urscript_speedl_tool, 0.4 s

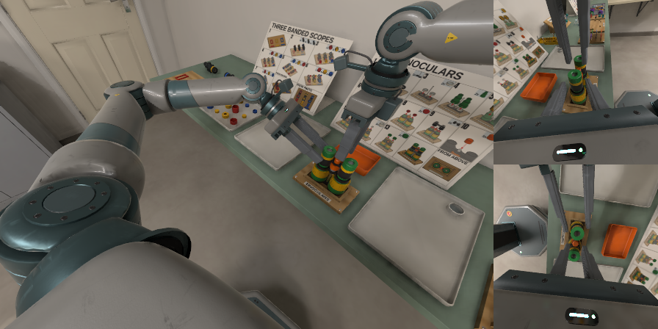R 252 345 354, 0 100 0, 75 0 66, 30. L 209 385 393, 74 49 -46, -52 0 -85, 48. Base. Camera 495, 0 74 67, 100 0 0

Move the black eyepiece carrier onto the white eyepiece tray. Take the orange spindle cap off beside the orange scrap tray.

speedl(in_tool([0.000, -0.002, 0.035, 0.00, 0.00, 0.00]), a=5) # right
rq_move(196) # right
speedl(in_tool([0.001, -0.002, 0.022, 0.00, 0.00, 0.00]), a=5) # left
rq_move(159) # left
set_base([0.000, 0.000, 0.000])
